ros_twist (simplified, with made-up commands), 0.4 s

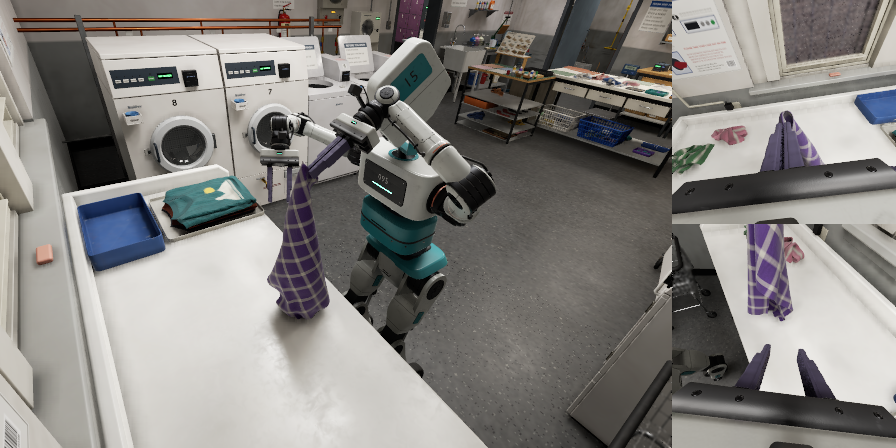R 445 -181 1109, 34 54 -77, 84 -54 -1, 49. L 495 102 1348, 84 0 -54, 1 -100 0, 3. Base. Camera 916 750 1731, -50 -65 -57, -81 58 6

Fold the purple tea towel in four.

right_twist: {linear: {x: 0.014, y: 0.053, z: -0.036}, angular: {x: -0.31, y: 0.23, z: -0.04}}
right_gripper: {position: 0.045}
left_twist: {linear: {x: -0.004, y: 0.124, z: -0.146}, angular: {x: -0.01, y: 0.28, z: 0.00}}
left_gripper: {position: 0.004}
cmd_vel: {linear: {x: 0.000, y: 0.000}, angular: {z: 0.000}}
